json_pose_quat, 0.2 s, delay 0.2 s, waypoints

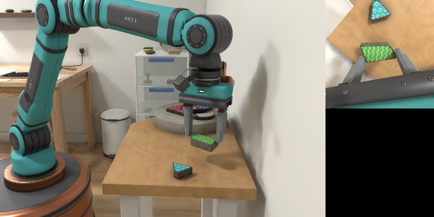R 719 -570 71, 0 0 -100, -84 55 0, 67. Camera 601 -1197 329, 3 95 -30, 100 -4 0
{"arm": {"position": [0.719, -0.570, 0.071], "rotation": [0.000, -0.475, 0.880, -0.002], "gripper": 0.067}}

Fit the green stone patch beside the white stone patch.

{"arm": {"position": [0.702, -0.475, 0.086], "rotation": [0.003, -0.060, 0.998, -0.001], "gripper": 0.061}}
